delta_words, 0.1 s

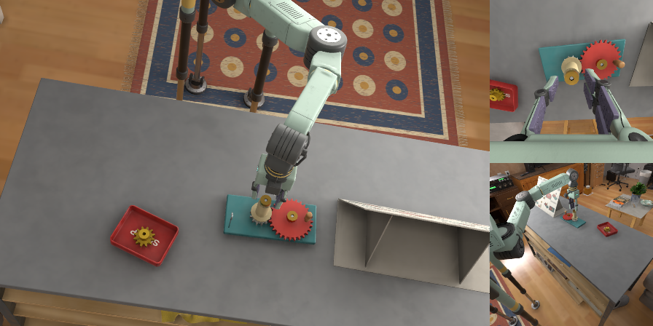R 228 1315 644, 0 100 0, 99 0 -17, 46. Base. Camera 1461, 11 87 48, 99 -13 0

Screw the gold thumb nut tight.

R left 2 up 30 away 9 tipnear 4 ccw 3 tipright 1 open 14 B500500500
